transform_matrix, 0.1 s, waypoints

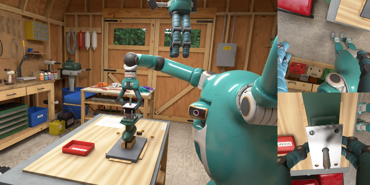R 454 -123 239, -1 2 -100, -98 21 2, 45, tips 0 -30 144, 12 32 146, -12 32 146. L 305 316 504, 0 0 -100, 0 -100 0, 126, tips 0 75 145, 12 -74 147, -12 -74 147. Base. Camera 384 862 485, 3 -98 -17, -100 -4 5
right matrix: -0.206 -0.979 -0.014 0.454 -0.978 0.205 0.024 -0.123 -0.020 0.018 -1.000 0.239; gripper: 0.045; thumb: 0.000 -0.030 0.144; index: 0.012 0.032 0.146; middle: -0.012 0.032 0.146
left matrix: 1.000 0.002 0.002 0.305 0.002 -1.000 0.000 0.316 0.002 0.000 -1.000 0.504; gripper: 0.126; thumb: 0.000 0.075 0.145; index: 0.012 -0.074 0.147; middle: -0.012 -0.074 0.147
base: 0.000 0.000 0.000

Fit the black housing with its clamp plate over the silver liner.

right matrix: -0.205 -0.979 -0.007 0.454 -0.979 0.205 0.013 -0.123 -0.011 0.010 -1.000 0.232; gripper: 0.031; thumb: 0.000 0.010 0.125; index: 0.012 -0.001 0.134; middle: -0.012 -0.003 0.133
left matrix: 1.000 0.001 0.001 0.305 0.001 -1.000 0.000 0.316 0.001 0.000 -1.000 0.505
